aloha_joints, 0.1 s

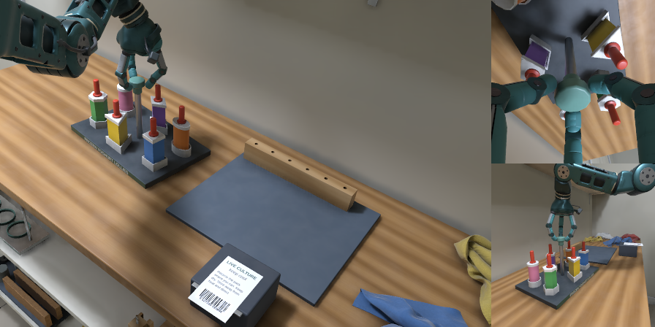R joints -31 50 55 -33 -97 -98, 594 256 184, 2 15 -99, -56 82 12, 38, tips 0 -28 152, 23 13 152, -23 14 152. Torso joints 790. Base. Camera -78 -485 711, 68 41 -61, 58 -81 10
[-0.534, 0.878, 0.965, -0.578, -1.685, -1.713, 0.26, 0.000, -0.028, 0.152, 0.023, 0.013, 0.152, -0.023, 0.014, 0.152, 0.790, 0.000, 0.000, 0.000]

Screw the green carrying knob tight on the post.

[-0.506, 0.809, 1.104, -0.454, -1.520, -2.122, 0.27, 0.000, -0.029, 0.152, 0.025, 0.014, 0.152, -0.024, 0.015, 0.152, 0.790, 0.000, 0.000, 0.000]
